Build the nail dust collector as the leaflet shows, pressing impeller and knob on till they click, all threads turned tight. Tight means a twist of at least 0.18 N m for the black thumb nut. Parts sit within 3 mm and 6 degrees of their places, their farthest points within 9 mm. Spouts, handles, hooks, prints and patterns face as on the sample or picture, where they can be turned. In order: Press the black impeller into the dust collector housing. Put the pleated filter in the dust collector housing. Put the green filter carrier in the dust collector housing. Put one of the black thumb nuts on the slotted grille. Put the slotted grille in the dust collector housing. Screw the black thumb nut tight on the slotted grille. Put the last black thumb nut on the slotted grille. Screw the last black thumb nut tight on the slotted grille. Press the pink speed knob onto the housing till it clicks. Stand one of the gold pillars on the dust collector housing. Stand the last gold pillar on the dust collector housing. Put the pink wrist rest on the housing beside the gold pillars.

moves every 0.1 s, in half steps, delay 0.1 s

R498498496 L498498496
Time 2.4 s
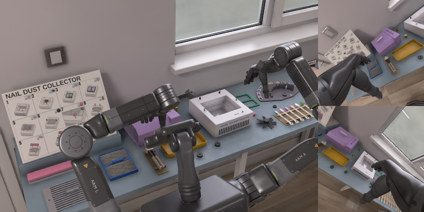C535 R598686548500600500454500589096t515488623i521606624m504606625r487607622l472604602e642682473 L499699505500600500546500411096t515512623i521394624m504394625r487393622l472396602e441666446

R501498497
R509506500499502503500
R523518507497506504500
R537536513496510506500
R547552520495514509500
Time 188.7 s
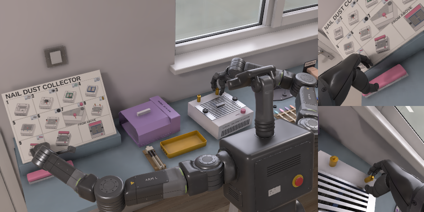C535 R577746640499600505456495590032t515523624i524571625m506570625r490540566l478539560e663709589 L386753519486595528541531414058t515490624i524417625m506417625r490460566l479461559e463715440

L508546485
L507542488501500502500
L506532490
L506524495
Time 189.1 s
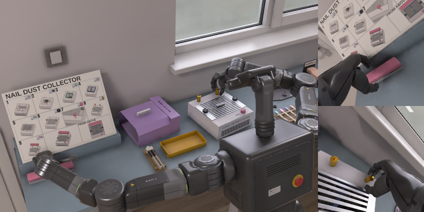C535 R577746640499600505456495590032t515523624i524571625m506570625r490540566l478539560e663709589 L387761517486595529541532415058t515490624i524417625m506417625r490460566l479461559e464716437

L505518496
L506512490
L510504484
L513502476
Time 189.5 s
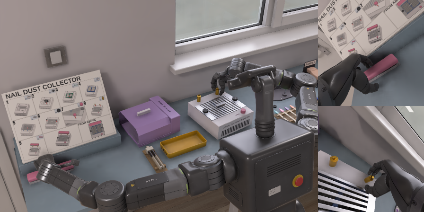C535 R577746640499600505456495590032t515523624i524571625m506570625r490540566l478539560e663709589 L388765516485594529541533415059t515490624i524417625m506415625r490460566l479461559e465716436

L516502473
L516502473m501504500
L516502473
L512502479m500505500
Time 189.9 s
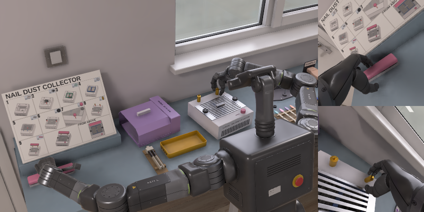C535 R577746640499600505456495590032t515523624i524571625m506570625r490540566l478539560e663709589 L390765511485594530541533415059t514490624i524416625m506414625r490460566l479461559e466714431

hold
L505502496m500505500
Lm500506500
hold
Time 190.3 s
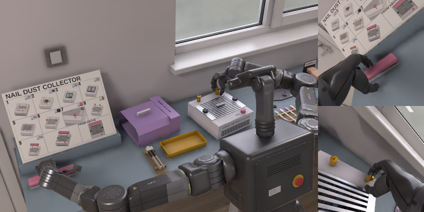C535 R577746640499600505456495590032t515523624i524571625m506570625r490540566l478539560e663709589 L391765509485594530541533415059t514490624i524417625m507415625r490460566l479461559e467713429

L504502498
hold
Lm500506500
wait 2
L498498510489500492500m499505500
L492496521478500486500
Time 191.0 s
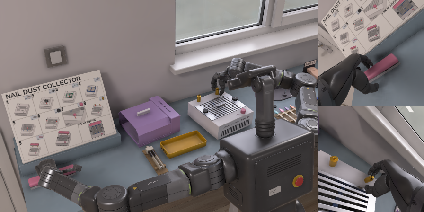C535 R577746640499600505456495590032t515523624i524571625m506570625r490540566l478539560e663709589 L391764509485594530541533415058t514490624i524417625m507416625r490460566l479461559e467713429

L489500528469498482500e473512573
L489510523465498481500
L493522514465500483500m500502501
L497522508471500485500
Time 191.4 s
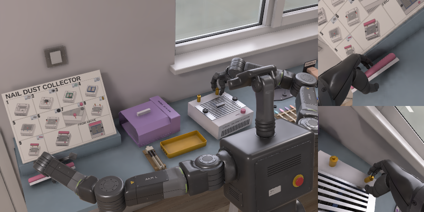C535 R577746640499600505456495590032t515523624i524571625m506570625r490540566l478539560e663709589 L389766513496599511544511411056t514490624i524417625m506420625r490460566l479461559e464715440

L501510502480500492500m501498500
Lm501497500
L504498498
hold
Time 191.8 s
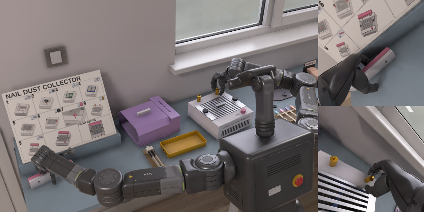C535 R577746640499600505456495590032t515523624i524571625m506570625r490540566l478539560e663709589 L389768513501600499544499410057t514490624i524417625m507418626r490460566l479461559e462716449

R502498499 Lr500499500
hold
Lt501496501i500503500m500504500
Lt501494501i500505500m500506500
Li500505500
Lt500496500i500499500m500506500
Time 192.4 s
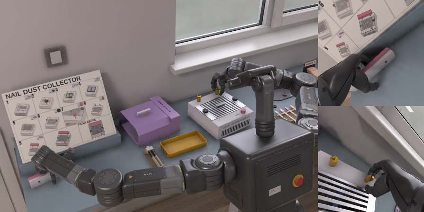C535 R577746640499600505456495590032t515523624i524571625m506570625r490540566l478539560e663709589 L389768514501600499544499410050t515486625i524419625m507421626r490459566l479461559e462716449

Lt500496500i500498500m500506500
Lm500501500
Lt500496500m500499499
Lt500496500
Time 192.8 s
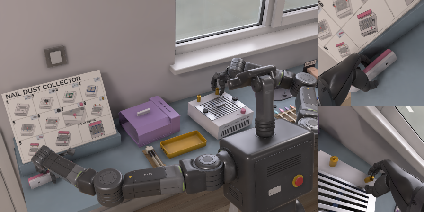C535 R577746640499600505456495590032t515523624i524571625m506570625r490540566l478539560e663709589 L389768514501600499544499410045t515481625i524418625m507425626r490459566l479461559e462716449

Lt500495500
Lt500495500
Lt499496500
Lt499496500
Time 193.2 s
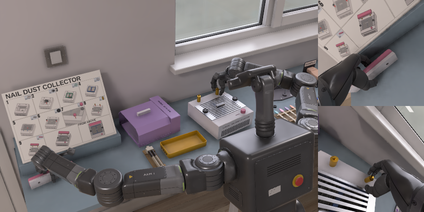C535 R577746640499600505456495590032t515523624i524571625m506570625r490540566l478539560e663709589 L389768514501600499544499410040t516476625i524418625m507424625r490459566l479461559e462716449

Lt500496500
Lt500496500
Lt500496500
Lt500496500
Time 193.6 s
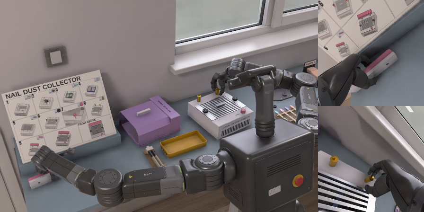C535 R577746640499600505456495590032t515523624i524571625m506570625r490540566l478539560e663709589 L389768514501600499544499410035t515471625i524418625m507424625r490459566l479461559e462716449

Lt500496500
Lt500496500
Lt500495500
Lt500497499i500502500m500502500
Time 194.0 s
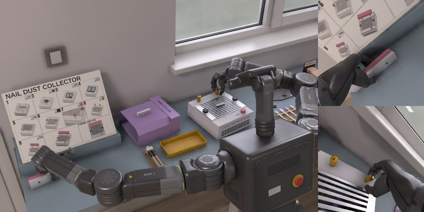C535 R577746640499600505456495590032t515523624i524571625m506570625r490540566l478539560e663709589 L389768514501600499544499410032t515468625i524418625m507424625r490459566l479461559e462716449

Lt501488495i499507499m499506498r500500498l500500498
Lt502478490i499513498m499512497r500500497
Lt503473487i499514498m499515496l501500497
Lr500500497
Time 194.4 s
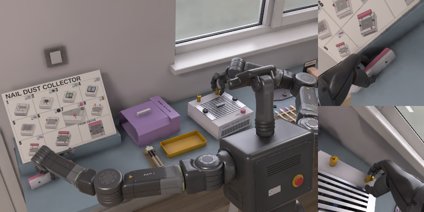C535 R577746640499600505456495590032t515523624i524571625m506570625r490540566l478539560e663709589 L389768514501600499544499410025t516464623i523422625m506425625r490459564l479461558e462716449

Lt502474488i499513498m500514496r500500497l501499497
hold
Lr500500497l500500498
Ll500500498
hold
Lr500499497l500499498
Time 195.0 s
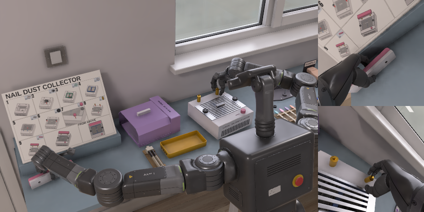C535 R577746640499600505456495590032t515523624i524571625m506570625r490540566l478539560e663709589 L389768514500600499544499410025t516464623i523423625m506426625r490459560l479460554e462716449

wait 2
Ll501502502
Lr500500499
hold
Ll501501501
hold
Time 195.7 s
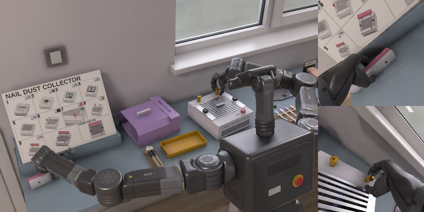C535 R577746640499600505456495590032t515523624i524571625m506570625r490540566l478539560e663709589 L389768514501600499544499410024t516464623i523423625m506426625r490458558l479462554e462716449

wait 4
Lt501486495i500506499m500507498
Lt500499500i500501500m500501500
Lt500501500i500499500m500499500
Lt500501500i500498500m500499500
Lt500501500i500498500m500498500
Lt500502500i500497500m500497500
Lt499515500i500492500m500491500r500501502l500500502
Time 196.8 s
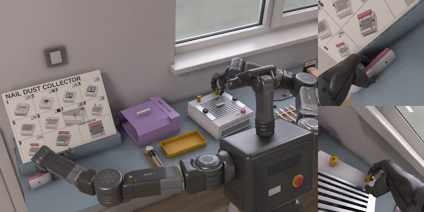C535 R577746640499600505456495590032t515523624i524571625m506570625r490540566l478539560e663709589 L389768514501600499544499410029t516467624i523420625m506424625r490458558l479462554e462716449

Lt499523500i500489500m500489500r500501503
Lt499519500i500492500m500493500r500501508l500499504
L502498499t500511500i500498500m500498500r500501505
Li500502500m500502500r500500505l500499503
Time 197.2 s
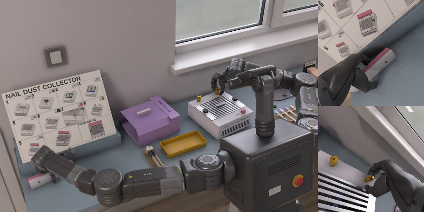C535 R577746640499600505456495590032t515523624i524571625m506570625r490540566l478539560e663709589 L389768514501600499544499410059t515486624i523410625m506413625r490460561l479462556e462716449

Li500504500m500503500r500500503
Lt500501500i500504500r499500503
Li500504500r499500503
hold
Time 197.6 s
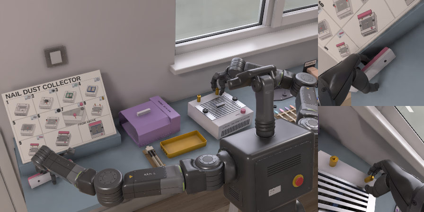C535 R577746640499600505456495590032t515523624i524571625m506570625r490540566l478539560e663709589 L388768514500600500544499410060t515489624i523414625m506416625r490460566l479461559e462716449

hold
L504490498500490500500
L504480500500482500500
L504472500502476499500r500499499
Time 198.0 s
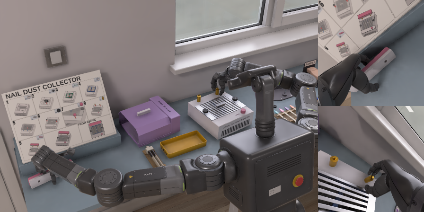C535 R577746640499600505456495590032t515523624i524571625m506570625r490540566l478539560e663709589 L389768514501600499546499411058t515490624i523416625m506416625r490460568l479461560e462716448

L506470499500478500500
L508480494500486500500r501500498
L509488491500494500500
L509490487
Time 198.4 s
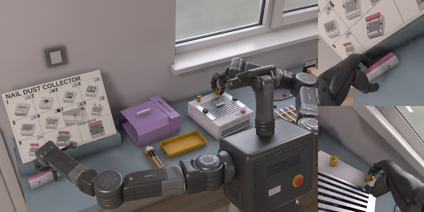C535 R577746640499600505456495590032t515523624i524571625m506570625r490540566l478539560e663709589 L389764514501600500558499418058t515490624i523416625m506416625r490459567l479461559e462714445

L514484487
L515480484
L517482481
L516484479
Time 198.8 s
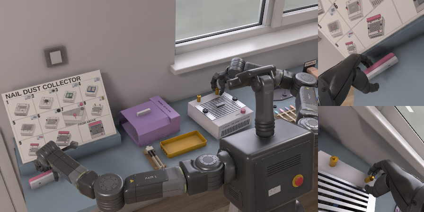C535 R577746640499600505456495590032t515523624i524571625m506570625r490540566l478539560e663709589 L391762511501600500558499419058t515490624i523416625m506416625r491460566l479461559e463714441

L516486479
L516488479
L517492481
L514496487
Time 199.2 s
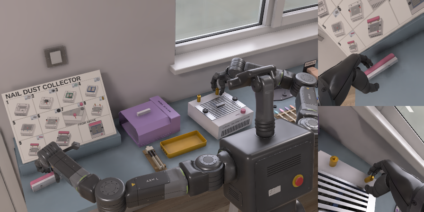C535 R577746640499600505456495590032t515523624i524571625m506570625r490540566l478539560e663709589 L394759507501600500558499419058t515490624i523416625m506416625r491460566l479461559e465713435

hold
hold
L502496499
hold
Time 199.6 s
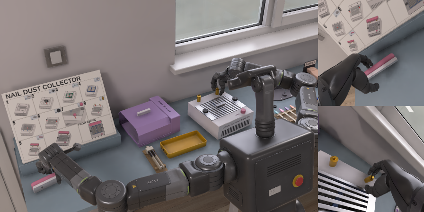C535 R577746640499600505456495590032t515523624i524571625m506570625r490540566l478539560e663709589 L395759505501600500558499419058t515490624i523416625m506416625r491460566l479461559e466713433

hold
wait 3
L505494496
L505494493
L508492489
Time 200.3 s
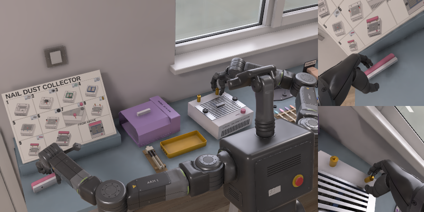C535 R577746640499600505456495590032t515523624i524571625m506570625r490540566l478539560e663709589 L395759505501600500558499419058t515490624i523416625m506416625r491460566l479461559e466713433

L510492489
L512492488
L512494488
L512494488
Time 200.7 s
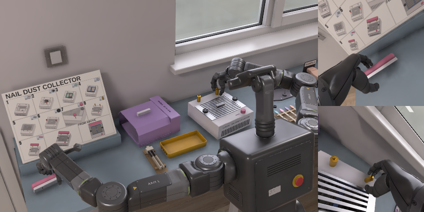C535 R577746640499600505456495590032t515523624i524571625m506570625r490540566l478539560e663709589 L397758503501600500558499419058t515490624i523416625m506416625r491460566l479461559e467712430

L513494485
L515494484
L515496484
hold
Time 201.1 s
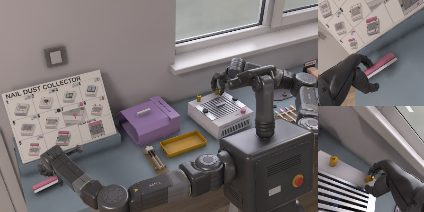C535 R577746640499600505456495590032t515523624i524571625m506570625r490540566l478539560e663709589 L399758500501600500558499419058t515490624i523416625m506416625r491460566l479461559e468712427

L505498496
hold
hold
hold
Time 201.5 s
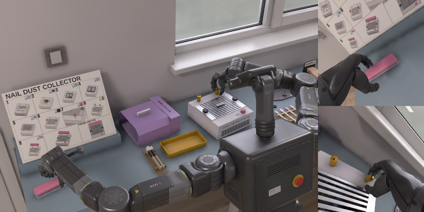C535 R577746640499600505456495590032t515523624i524571625m506570625r490540566l478539560e663709589 L399758499501600500558499419058t515490624i523416625m506416625r491460566l479461559e469712426

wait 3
L494488512501498502500
L485484525501496502500
L485504529501496502500
L490532520
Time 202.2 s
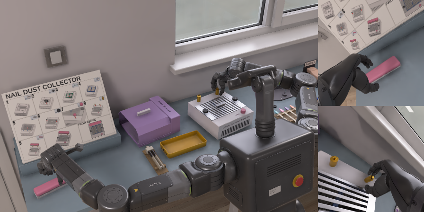C535 R577746640499600505456495590032t515523624i524571625m506570625r490540566l478539560e663709589 L397756502500600500559500420058t515490624i523416625m506416625r491460566l479461559e468712428

L495544509
L499538503
L502530499
L504522498
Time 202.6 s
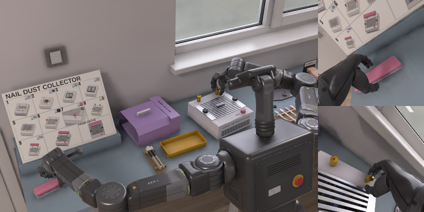C535 R577746640499600505456495590032t515523624i524571625m506570625r490540566l478539560e663709589 L396765504500600500560500420058t515490624i523416625m506416625r491460566l479461559e466713431

L504512498
hold
hold
L502496499
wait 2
Lt500497500i500503500m500503500
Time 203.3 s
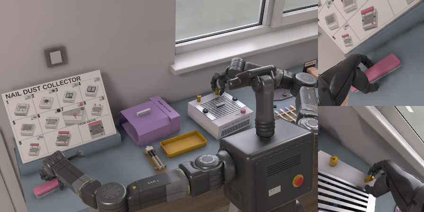C535 R577746640499600505456495590032t515523624i524571625m506570625r490540566l478539560e663709589 L396767504500600500560500420058t515490624i523416625m506416625r491460566l479461559e466713431

Lt500495500i500505500m500505500
Lt500495500i500505500m500505500
Lt500495500i500505500m500505500
Lt500496500i500505500m500505500
Lt500496500i500505500m500505500
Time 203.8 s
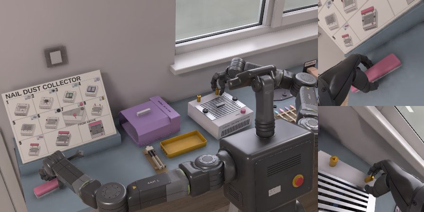C535 R577746640499600505456495590032t515523624i524571625m506570625r490540566l478539560e663709589 L396767504500600500560500420048t515485624i523421625m506422625r491460566l479461559e466713431

Lt500496500i500504500m500505500
Lt500496500i500504500m500505500
Lt500501500i500504500m500501500
Lt500499500i501500500
